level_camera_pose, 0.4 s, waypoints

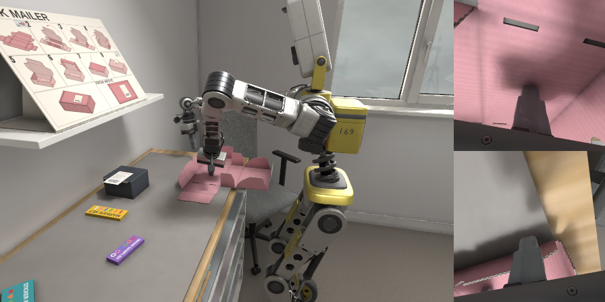R -153 466 1234, 15 98 -9, 37 3 93, 0. L -61 513 1047, -5 90 44, -98 -13 16, 0. Base. Camera 543, 0 37 93, 100 -1 0
R462616558515598491537503593000 L485628512495590544402487516000 B500500500

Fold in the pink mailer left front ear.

R468627558515598490523507597000 L485632512496590543402488517000
